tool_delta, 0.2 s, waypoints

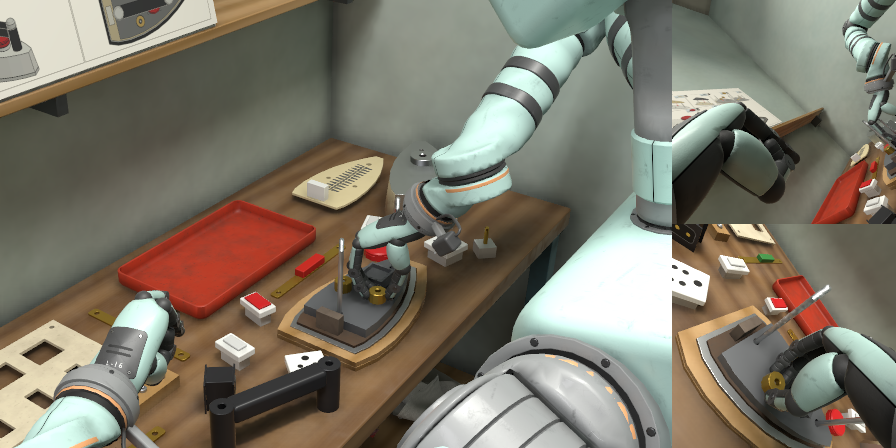R 66 601 917, 1 100 1, -92 0 39, 13, tips 10 26 104, 20 52 105, 5 51 105. L -133 484 666, 18 53 83, -12 85 -51, 0, tips 18 -37 67, 15 -39 104, 5 -37 62. Base. Camera 650, 1 49 87, 100 -3 0

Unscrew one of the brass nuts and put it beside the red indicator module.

R502500500499501447487t505515495i499494498m500493497 L500500500500500500500t500500500i500499501m500500500 B500500500
